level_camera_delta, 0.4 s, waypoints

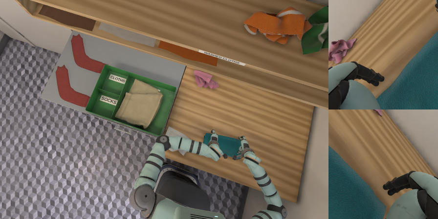R 482 1253 28, -1 100 -5, 22 5 97, 81, tips 13 -11 103, 18 89 104, 3 90 106. L 309 1254 64, -1 100 -6, -24 -6 -97, 81, tips 13 11 103, 18 -86 105, 3 -89 106. Base. Camera 2073, 0 98 21, 100 0 0

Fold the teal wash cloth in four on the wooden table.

R500519500500500500500t500500501i500500500m500500500 L500519500500500500500t500500501i500497499m500500500 B500500500
